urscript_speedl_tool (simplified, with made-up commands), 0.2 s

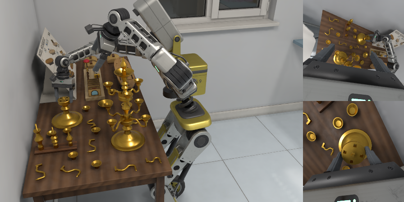R -480 831 1475, -3 97 -25, -99 0 14, 67. L -225 462 1158, -52 82 24, -16 -36 92, 110. Base. Camera 1743, 0 50 87, 100 1 0

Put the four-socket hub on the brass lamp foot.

right: speedl(in_tool([-0.001, 0.001, 0.003, 0.02, 0.00, 0.01]), a=5)
right: rq_move(122)
left: speedl(in_tool([0.000, 0.000, 0.000, 0.00, 0.00, 0.00]), a=5)
left: rq_move(0)
set_base([0.000, 0.000, 0.00])
